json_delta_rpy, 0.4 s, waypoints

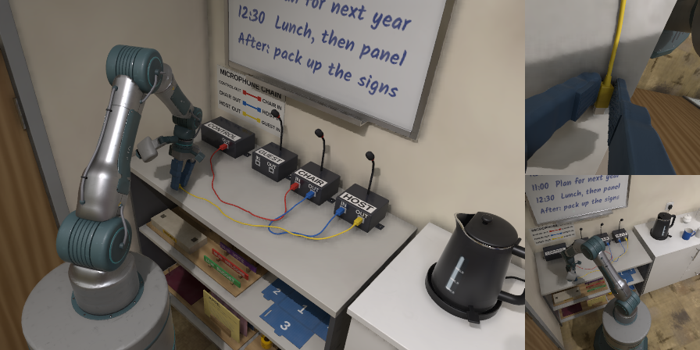R 444 252 774, -29 -1 -96, -96 -3 29, 15. Base. Camera -264 -744 1663, 62 53 -57, 67 -74 3

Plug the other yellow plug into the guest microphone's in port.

{"arm": {"position": {"x": 26.5, "y": -18.5, "z": 51.2}, "rotation": {"roll": -0.1, "pitch": 0.5, "yaw": -13.9}, "grip": 0.00}, "base": {"forward": 0.0, "left": -0.2, "turn_left": 0.0}}
